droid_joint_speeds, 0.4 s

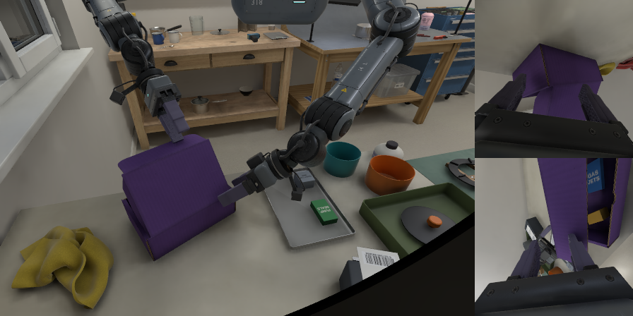R joints 66 70 -83 112 -28 -5 -13, 552 -234 220, 55 53 -64, -46 -45 -76, 50. L joints 69 7 -105 50 -21 28 31, 598 -108 84, 6 -79 -61, 91 -21 36, 94. Torso joints 700. Camera 1052 -50 533, -79 -8 -60, -9 100 -1

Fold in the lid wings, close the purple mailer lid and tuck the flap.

[0.00, 0.00, 0.00, 0.00, 0.00, 0.00, 0.00, 0.46, -0.14, -0.16, -0.05, -0.30, 0.05, 0.11, -0.08, 0.01, 0.000]
